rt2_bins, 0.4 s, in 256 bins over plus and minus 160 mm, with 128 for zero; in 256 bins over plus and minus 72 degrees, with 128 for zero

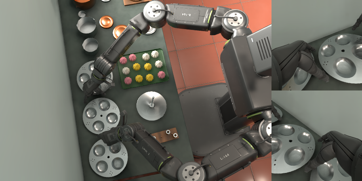R 669 -116 32, -7 30 -95, 98 21 0, 58, tips 13 -9 104, 13 87 104, 5 36 63, -8 33 56, -18 33 50. L 635 49 33, 6 -30 -95, -98 -21 0, 58, tips 13 9 104, 13 -87 105, 5 -36 63, -8 -34 56, -18 -33 50. Base. Camera 553 270 1402, -5 -27 -96, -98 20 0

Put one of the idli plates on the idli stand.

0 128 132 114 128 128 128 63 128 128 128 128 128 128 128 128 128 128 128 128 128 128 128 129 124 113 128 128 128 65 128 128 128 128 128 128 128 128 128 128 128 128 128 128 128 128 128 128
